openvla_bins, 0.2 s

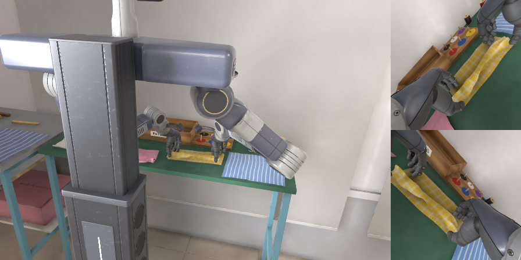R 88 116 1259, -3 91 40, -4 -40 91, 40, tips 15 19 124, 21 74 126, 4 74 126, -13 74 122, -28 76 109. L -100 97 1285, -4 92 40, -47 34 -82, 40, tips 15 -19 125, 21 -74 125, 4 -74 126, -13 -74 122, -27 -76 109. Base. Camera 631, 4 -92 -40

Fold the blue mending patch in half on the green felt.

127 129 124 128 128 128 107 128 128 128 128 128 128 128 128 128 128 128 128 128 128 128 127 129 124 128 128 128 105 128 128 128 128 128 128 128 128 128 128 128 128 128 128 128 128 128 128
